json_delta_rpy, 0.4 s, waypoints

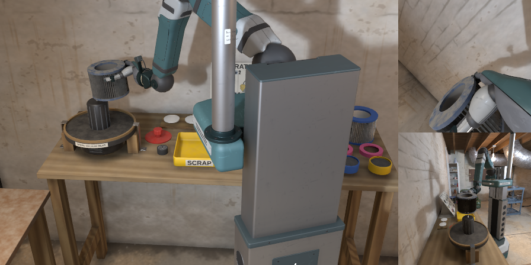R 615 376 320, 36 92 -18, 93 -37 0, 96, tips 15 -17 119, 20 119 115, 3 119 116. Camera -1011 472 968, 84 -21 -49, -25 -97 -2

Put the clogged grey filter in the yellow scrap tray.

{"arm": {"position": {"x": -35.2, "y": -94.1, "z": -40.0}, "rotation": {"roll": 0.1, "pitch": -0.2, "yaw": -5.5}, "thumb": {"thumb_x": 2.0, "thumb_y": 20.9, "thumb_z": 5.0}, "index": {"index_x": -0.2, "index_y": -13.6, "index_z": 5.1}, "middle": {"middle_x": 0.5, "middle_y": -7.4, "middle_z": 2.2}}}
